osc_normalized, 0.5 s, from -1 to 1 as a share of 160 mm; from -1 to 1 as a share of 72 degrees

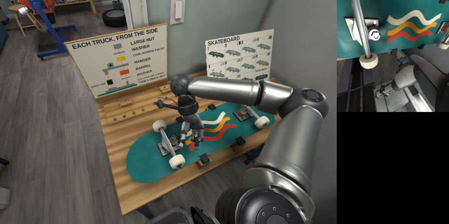R 285 -183 177, -73 49 -47, -2 -71 -70, 60, tips 13 -11 103, 13 88 104, 5 37 62, -8 34 55. Base. Head -25 52. Camera 119 -26 636, 56 -26 -79, -42 -91 0

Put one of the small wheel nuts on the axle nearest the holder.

[-0.005, -0.030, -0.002, 0.000, 0.000, 0.000, -0.49, 0.000, 0.000, 0.000, 0.000, 0.000, 0.000, 0.000, 0.000, 0.000, 0.000, 0.000, 0.000, -0.018, -0.562, 0.002, 0.000, 0.000]
